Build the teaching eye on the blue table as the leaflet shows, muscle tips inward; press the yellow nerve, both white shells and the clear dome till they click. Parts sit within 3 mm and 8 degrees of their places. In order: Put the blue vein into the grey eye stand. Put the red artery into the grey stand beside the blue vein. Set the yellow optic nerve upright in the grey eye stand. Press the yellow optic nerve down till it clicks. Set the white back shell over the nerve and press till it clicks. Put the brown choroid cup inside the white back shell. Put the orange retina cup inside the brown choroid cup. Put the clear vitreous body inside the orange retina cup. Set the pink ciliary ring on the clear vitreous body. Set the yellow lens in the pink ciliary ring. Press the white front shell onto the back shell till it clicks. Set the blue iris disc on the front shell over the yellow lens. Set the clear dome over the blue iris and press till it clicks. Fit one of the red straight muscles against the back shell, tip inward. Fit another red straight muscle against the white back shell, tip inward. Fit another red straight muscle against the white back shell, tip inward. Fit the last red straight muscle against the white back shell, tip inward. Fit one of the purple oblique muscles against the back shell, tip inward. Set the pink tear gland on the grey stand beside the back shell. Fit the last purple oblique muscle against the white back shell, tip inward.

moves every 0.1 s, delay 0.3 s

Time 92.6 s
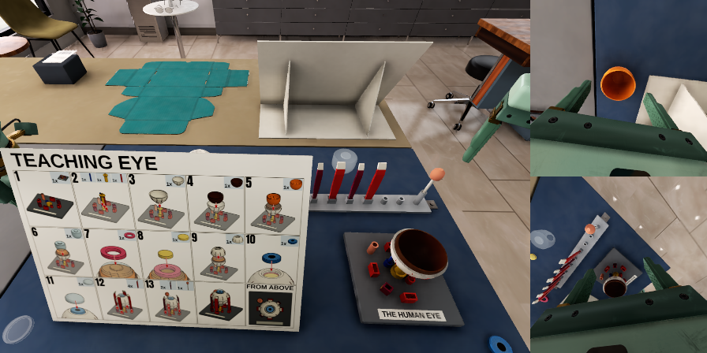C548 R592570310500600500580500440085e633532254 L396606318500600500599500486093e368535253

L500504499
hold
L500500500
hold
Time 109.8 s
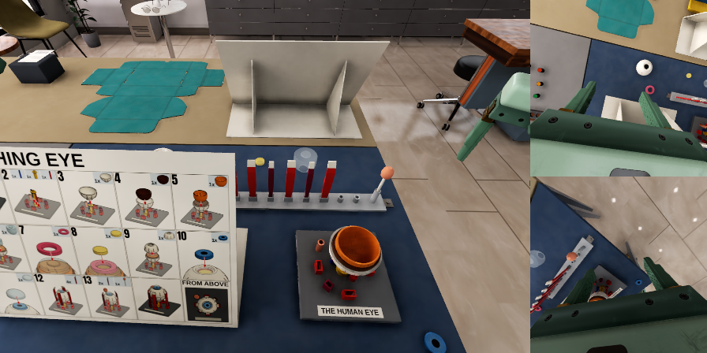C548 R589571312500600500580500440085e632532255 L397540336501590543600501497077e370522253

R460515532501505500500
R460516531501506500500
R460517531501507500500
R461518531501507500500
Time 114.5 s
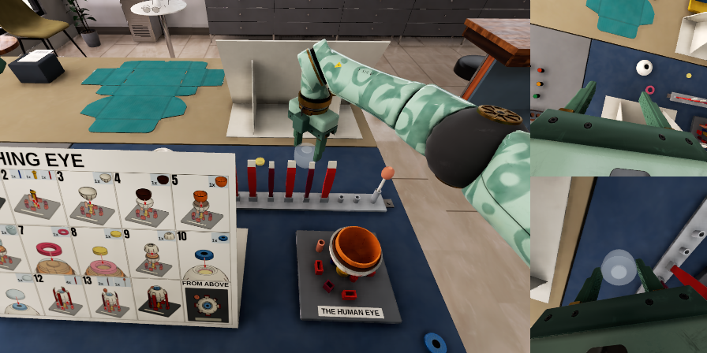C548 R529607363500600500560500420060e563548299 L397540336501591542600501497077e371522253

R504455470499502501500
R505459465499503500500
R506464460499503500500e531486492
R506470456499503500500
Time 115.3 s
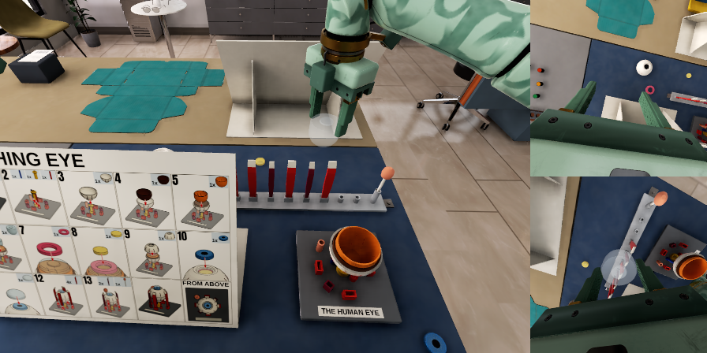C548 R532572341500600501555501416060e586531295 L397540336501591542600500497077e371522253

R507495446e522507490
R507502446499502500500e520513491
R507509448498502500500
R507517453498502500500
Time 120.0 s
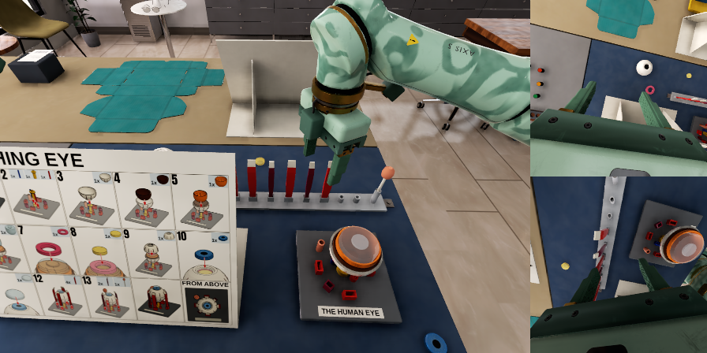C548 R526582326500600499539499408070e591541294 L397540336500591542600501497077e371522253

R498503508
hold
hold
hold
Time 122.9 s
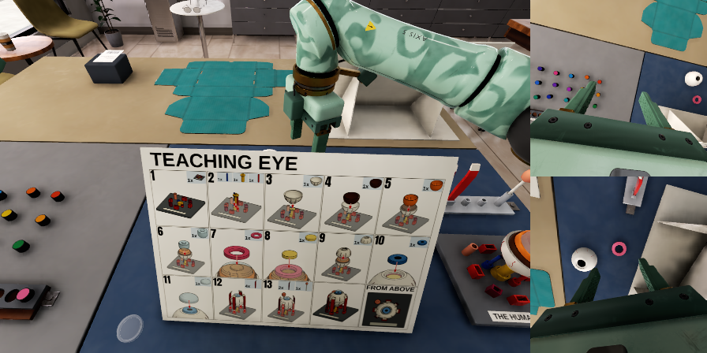C548 R522583338500600500537500407070e580539298 L397540336501591542600501497077e370522253

R501499500e503478498
Re502471497
Re499470497
R501499500e498470496
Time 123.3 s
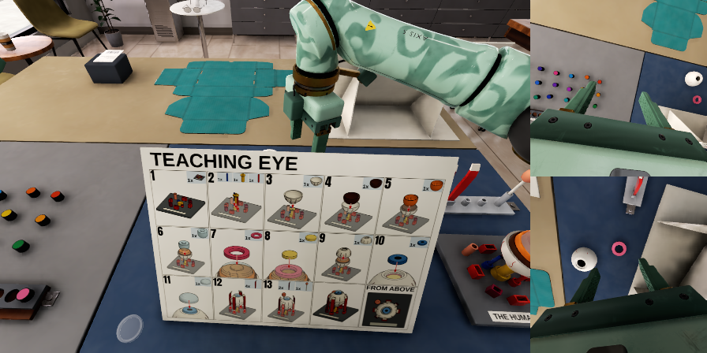C548 R522583337500600499537500407070e580538297 L397540336501591542600501497077e371522253

R501498500e496467494
Re494468493
R500498500501500500500e490468493
Re488470491
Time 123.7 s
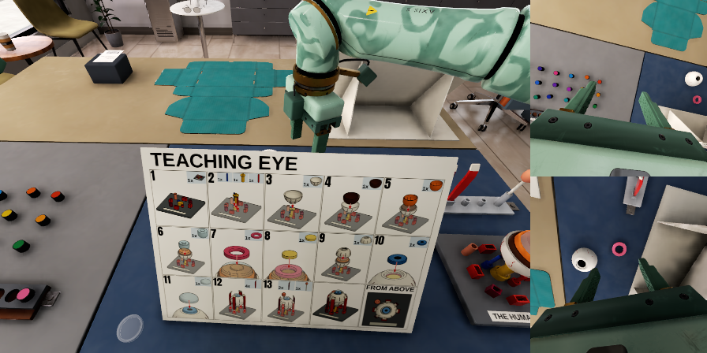C548 R522584338500600499537499407070e580525296 L397540336501591542600501497077e371522253

R501498500e489475492
hold
hold
hold
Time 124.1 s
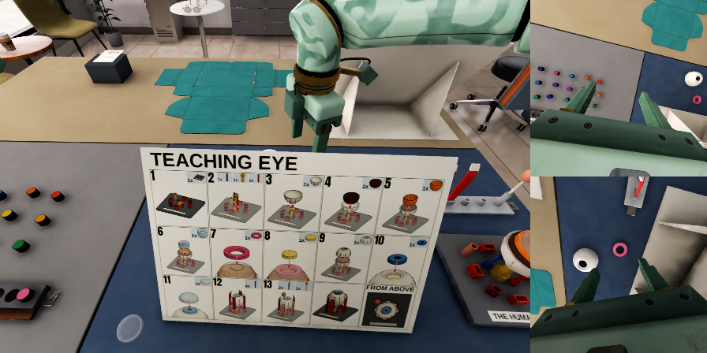C548 R522583338500600500537500407070e576512293 L397540336501591542600501497077e371522253

hold
Re495492497
Re490486495
Re486482493
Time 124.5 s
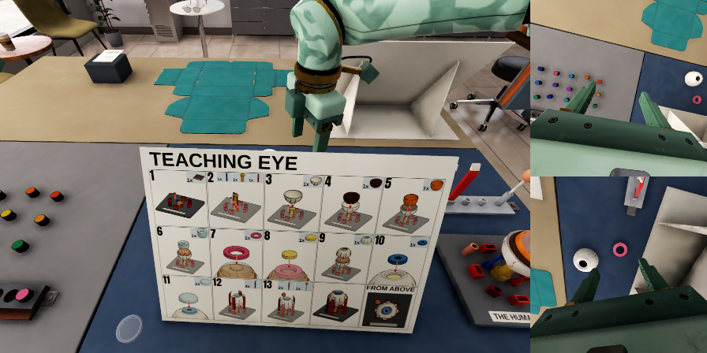C548 R522583337500600500537500407070e575508292 L397539336501591542600501497077e371522253

Re484483493
R500498500e488487494
Re495494497
hold
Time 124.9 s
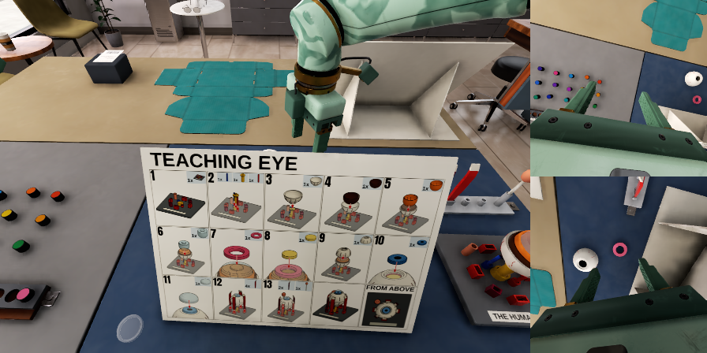C548 R522583338500600499537499407070e571504290 L397540336501591542600501497077e371522253

hold
hold
R500513500e503510505
R499526499e508524512
R499538500e510532514
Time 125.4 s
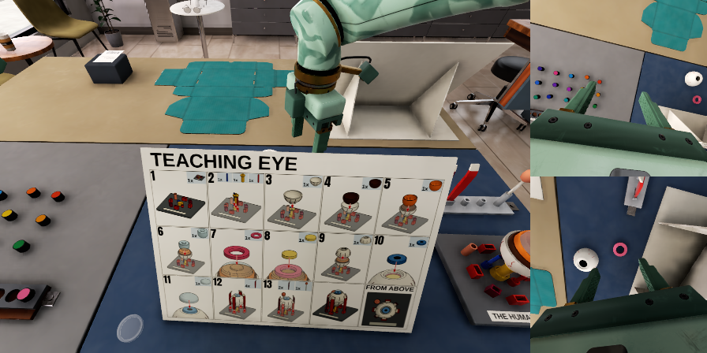C548 R522583338500600499537499407070e568501289 L397540336501591542600501497077e371522253

R499544500e506535514 Le500500500
R498547499e501535513
R498543500501500500500
R499532500
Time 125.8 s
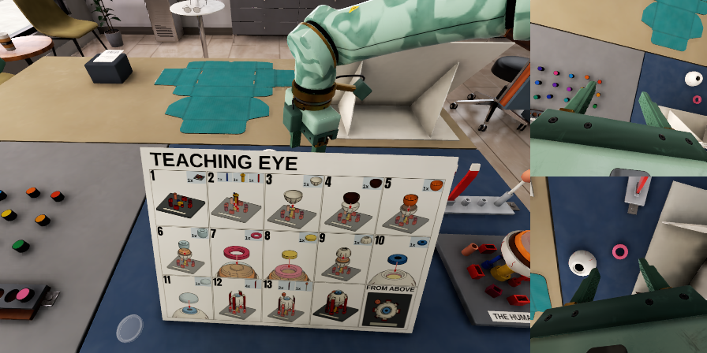C548 R521593338500600499537499407070e570509293 L397540336501591542600501497077e371522253

R500520499
R500510499
R500505500
R500502500
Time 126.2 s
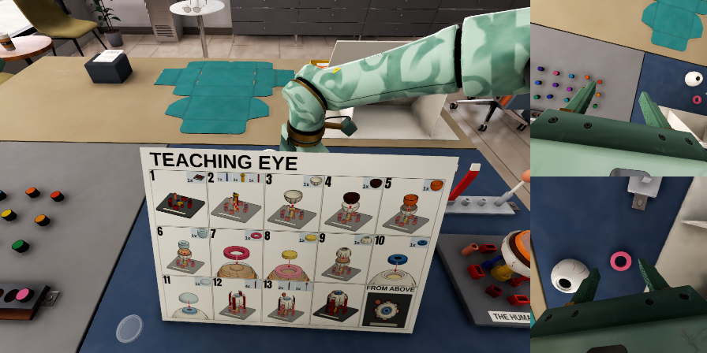C548 R521611337500600499536499407070e570521297 L397540336501591542600501497077e371522253

hold
hold
hold
hold
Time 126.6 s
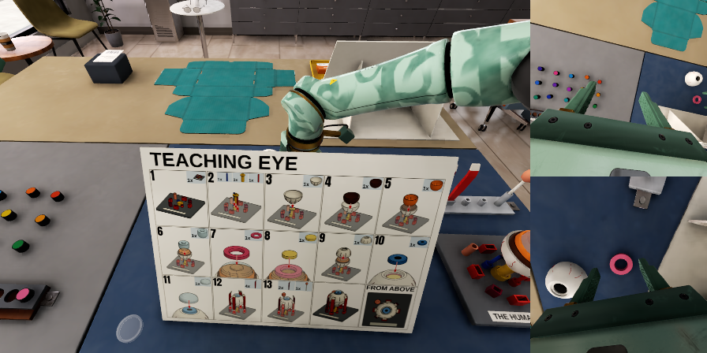C548 R521614338500600500536500407070e570523297 L397540336501591542600501497077e371522253

R496510496
R494520494
R495521495
R498515498501500500500
R500509499e503510501
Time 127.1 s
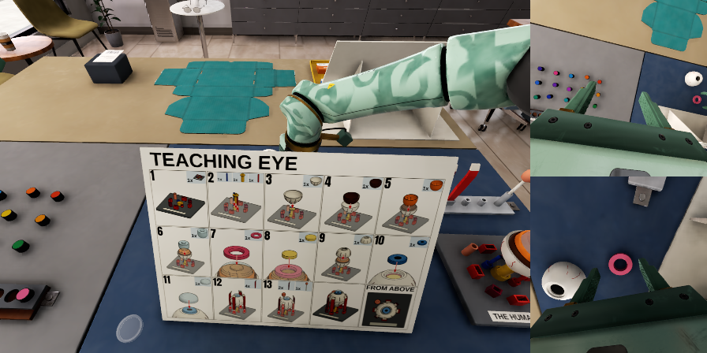C548 R519617337500600500537500407070e569524298 L397540336501591542600501497077e371522253

R501505499e505510501
R501502500
hold
hold
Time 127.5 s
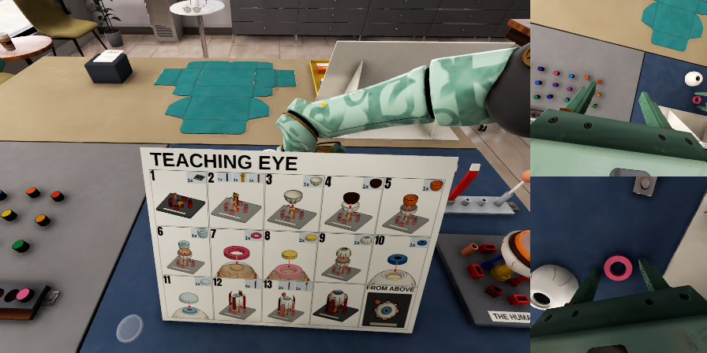C548 R519623336500600500536500407070e568529299 L397540336501591543600501497077e371522253

R500500499500500500473
hold
hold
hold
hold
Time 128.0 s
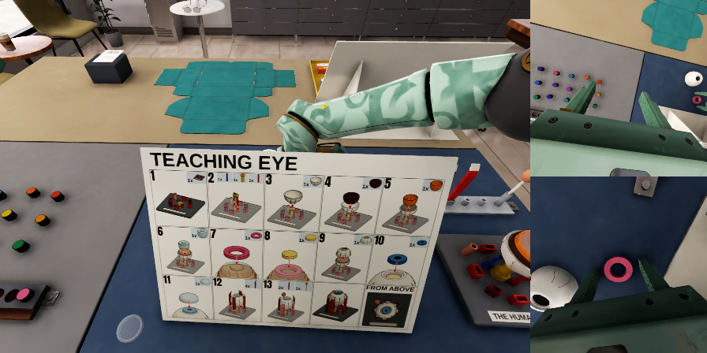C548 R519623336500600500536500407064e569531299 L397540336501591542600501497077e371522253

R500499500500500500496
R500498500
R500489500
R500477499
R500463499
R500454499
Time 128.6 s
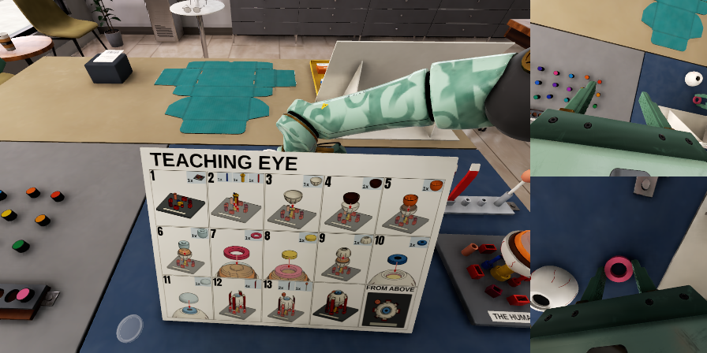C548 R519623336500600500536500407046e569531299 L397540336501591542600501497077e371522253

R500447499
R500445499
R500443499
R500443499
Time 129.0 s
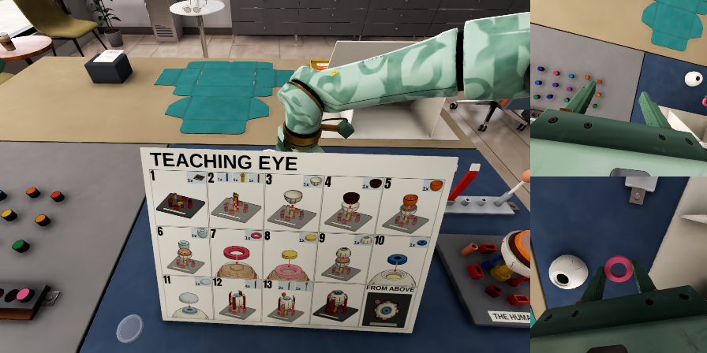C548 R519606336500600501537501407046e571521297 L397540336501591542600501497077e371522253

R500443499
R500443499499501500500
R499445499
R499450499500500500500
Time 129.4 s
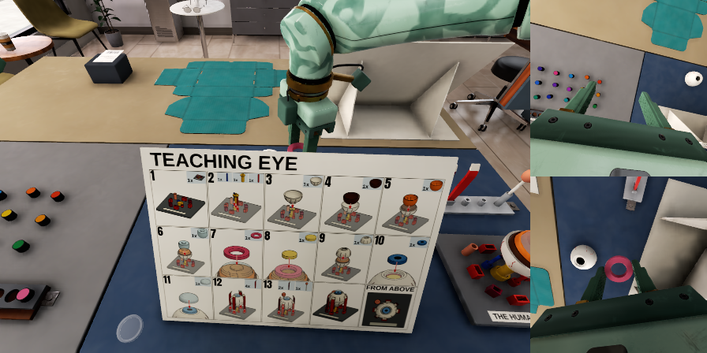C548 R519582336500600501537501407046e573508292 L397540336501591542600501497077e371522253

R500460499
R500471499
R500485499
hold
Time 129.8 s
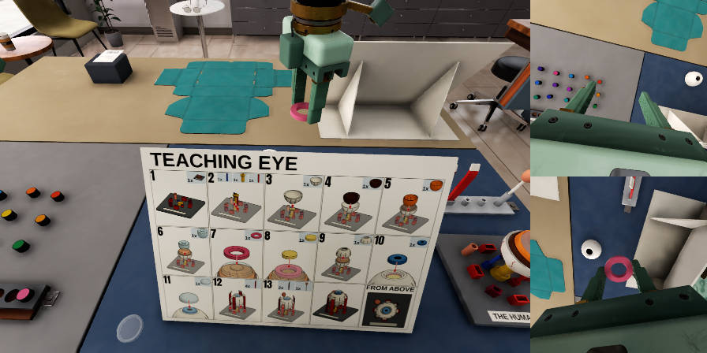C548 R519560336500600500537500407046e571498287 L397540336501591542600501497077e371522253

hold
hold
hold
R501500500
hold
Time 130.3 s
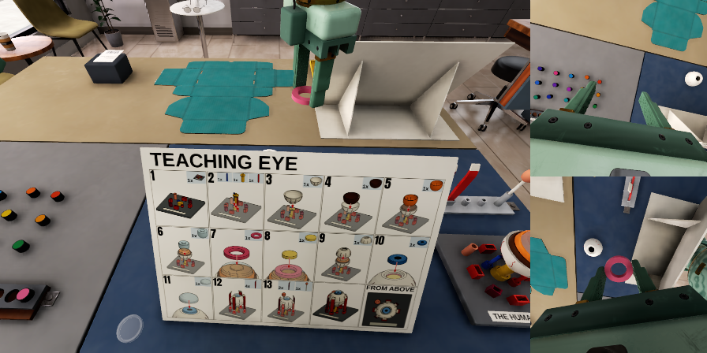C548 R519554336500600500537500407046e570495285 L397540336501591542600501497077e371522253

R501500499
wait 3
B497497500
B488490499
B477482499
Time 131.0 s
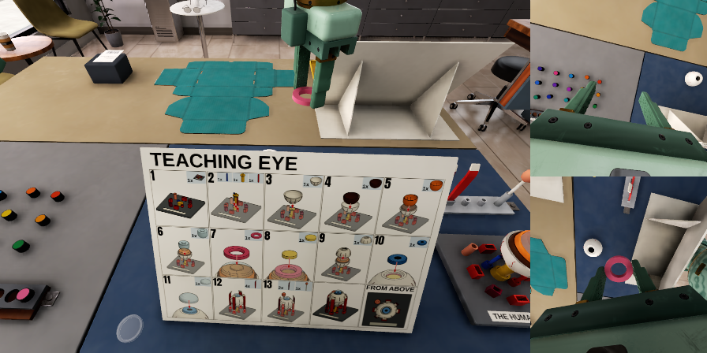C548 R519555336500600500537500407046e570495285 L397540336501591542600501497077e371522253

B470477499
B472478499
R500500500 B480485499
hold
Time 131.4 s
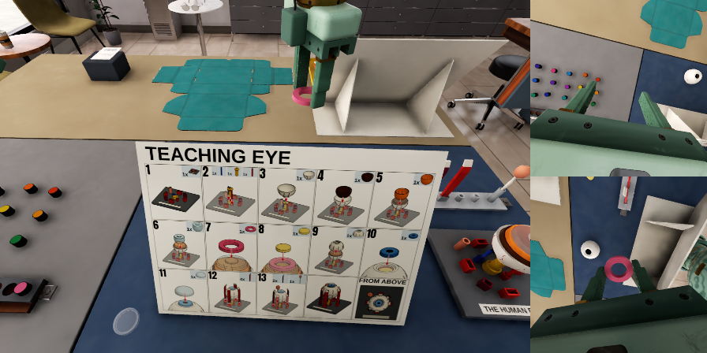C548 R519555336500600500537500407046e571495284 L397540336501591542600500497077e371522252

hold
hold
hold
hold
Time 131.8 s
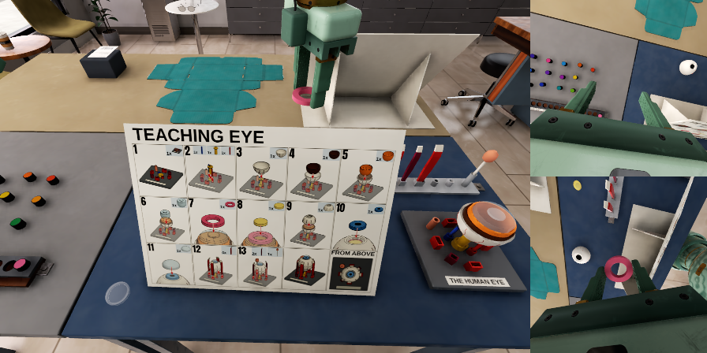C548 R519555336500600500537501407046e570495286 L397539336500590543600501497077e370522253

hold
hold
hold
hold
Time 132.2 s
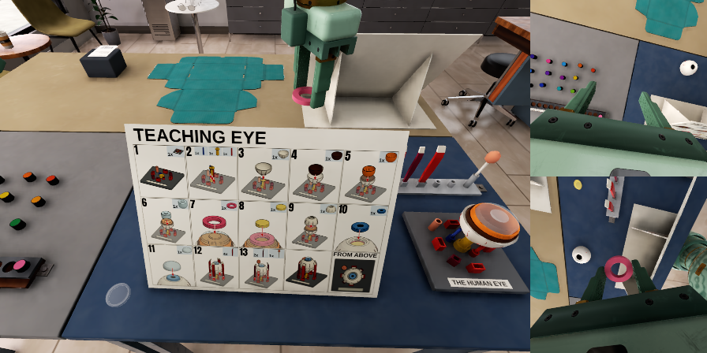C548 R519555336500600500537500407046e570495285 L397540336501590543600501497077e370522253

R511494495
R523489490
R535487485
R543489482499499500500
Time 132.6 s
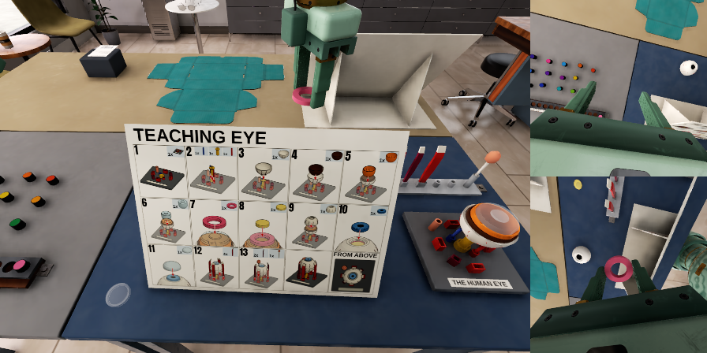C548 R519555336500600500537500407046e570495285 L397540336501591542600501497077e371522253

R548491481
R550494480499499500500
R550497479499498499500
R550498479499498499500e544509477
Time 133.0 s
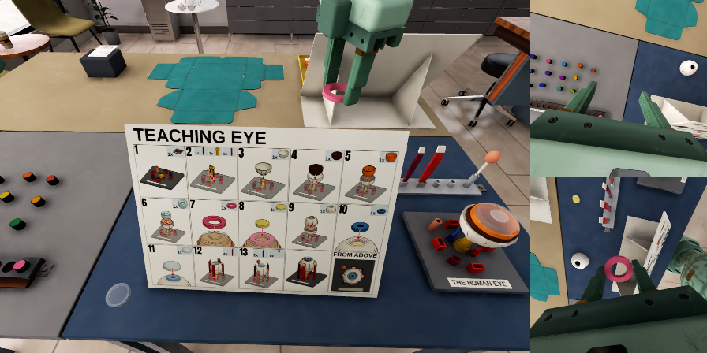C548 R532550331500600501537501407046e583491279 L397540336501591542600501497077e371522253

R550501479499498500500e546518478
R550504480499498500500e544523478
R550507480e540523476
R549509479499498499500e537524474
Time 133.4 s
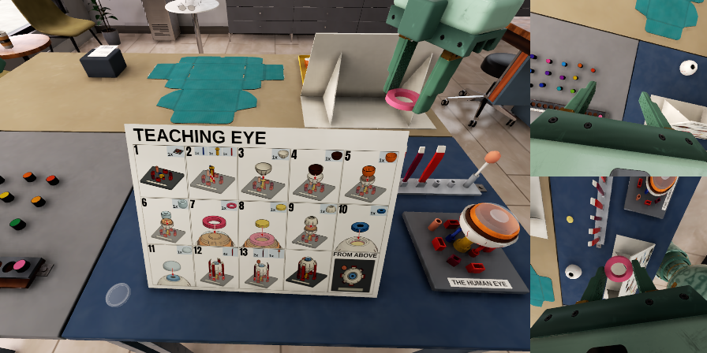C548 R553549322500600501540501408046e603492269 L397540336501591542600500497077e371522253

R548513479e534528474
R546518481499498499500e531532475
R544525483e527531474
R541530483499499499500e524533474
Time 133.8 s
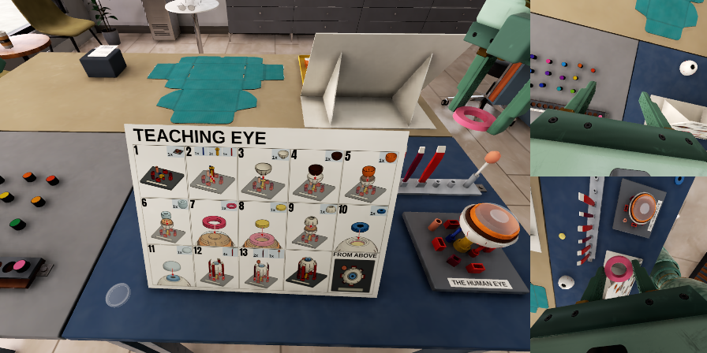C548 R574551314499600501542501409046e621502258 L397540336501591542600500497077e371522253

R535536485499498499500e520535477
R529542488
R521545492500499500500
R513542495500499500500
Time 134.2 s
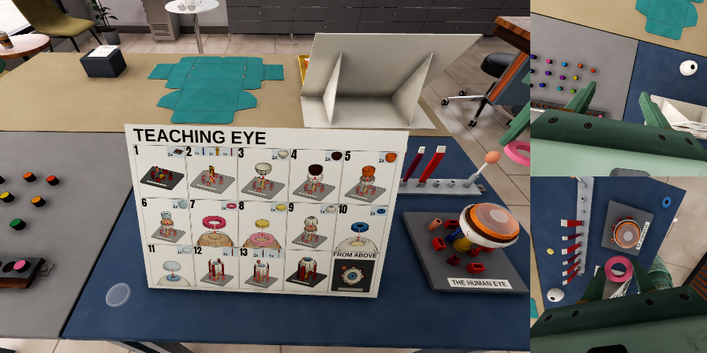C548 R593561307500600500544501410046e633516247 L397540336501591542600500497077e370522253

R506533497
R501522499
R500512500
R500505500
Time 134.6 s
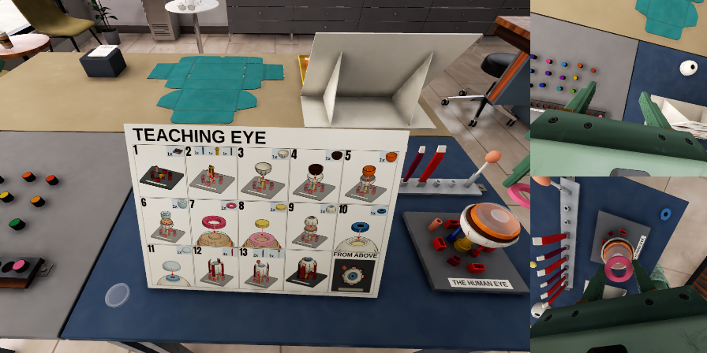C548 R602579303500600500546500411046e637528240 L397539336501591542600501497077e370522253

R500502499
hold
hold
hold
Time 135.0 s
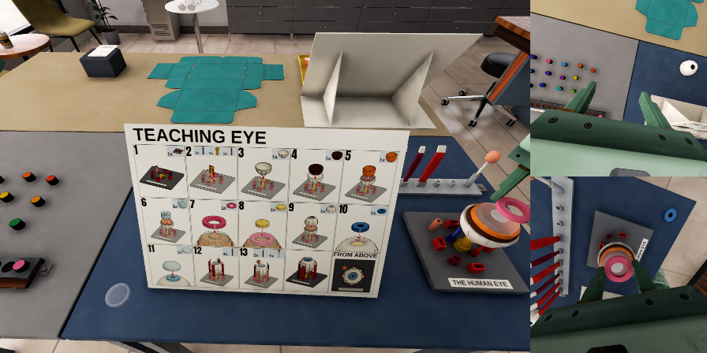C548 R602586303500600500546500411046e638530240 L397539336501591542600501497077e371522253

hold
hold
hold
R500499500
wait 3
R499500500
R497502501
R496503501
R496503501
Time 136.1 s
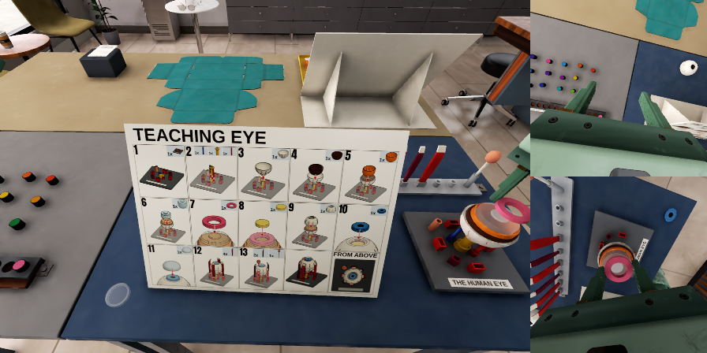C548 R602586303500600500546500411046e638530240 L397539336501591542600501497077e371522253

R497504501
R498505501
R500505500
R500505499
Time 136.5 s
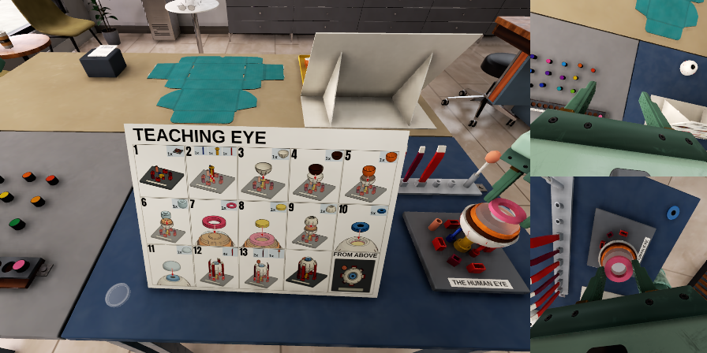C548 R601587303500600500546500411046e638530241 L397539336501591542600501497077e371522253

R500505499
R500504500
hold
R500500500
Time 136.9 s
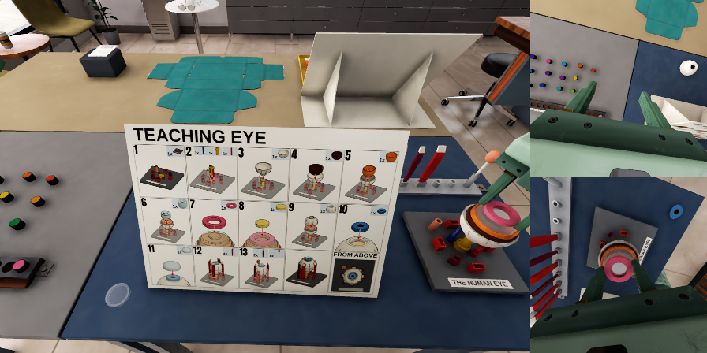C548 R601590303500600500546500411046e637530241 L397539336501591542600501497077e371522253

R500500499
hold
hold
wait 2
R500500500500500500511
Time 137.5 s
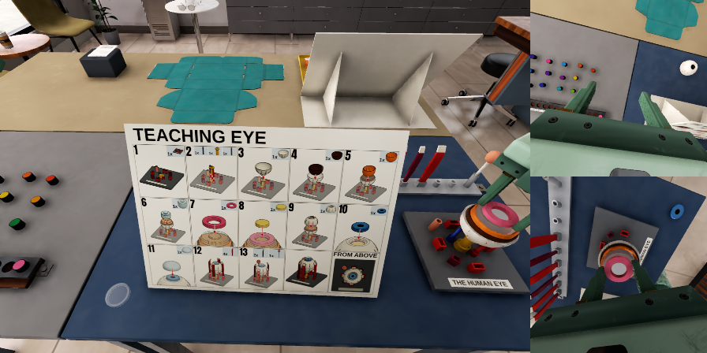C548 R601590303500600500546500411046e637530241 L397540336501591542600501497077e371522253

hold
R500499499
R500492500
R498483503
R492479514500504501500
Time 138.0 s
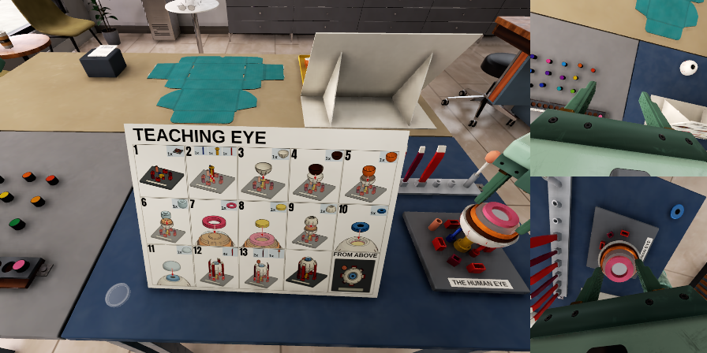C548 R600590303500600500546500411057e637530242 L397539336501591542600501497077e371522253

R485480526499511502500
R480486537499518503500
R476490543499523504500
R475494546500528505500
